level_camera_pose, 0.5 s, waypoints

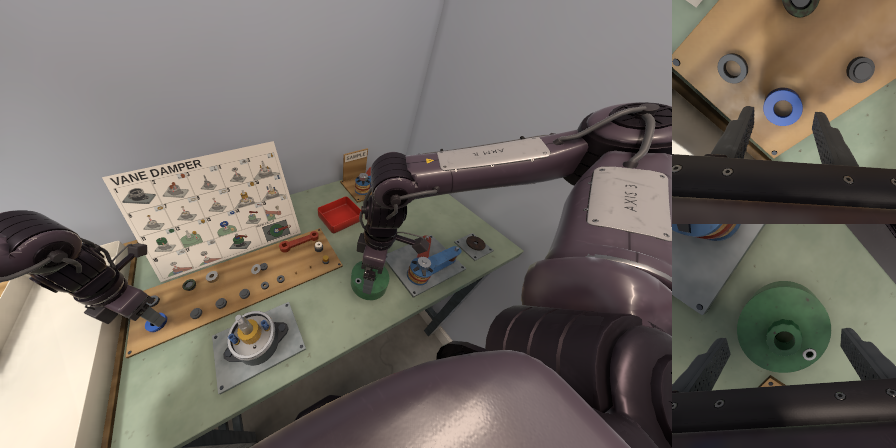R 96 506 317, 0 100 -1, -31 -1 -95, 110. L -439 527 204, 0 100 0, 95 0 -32, 57. Base. Camera 571, 0 72 69, 100 0 0
R524627329500600499469499405110 L390632301500600500595500468057 B500500500

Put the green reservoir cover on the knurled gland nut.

R523634329500600500469500405110
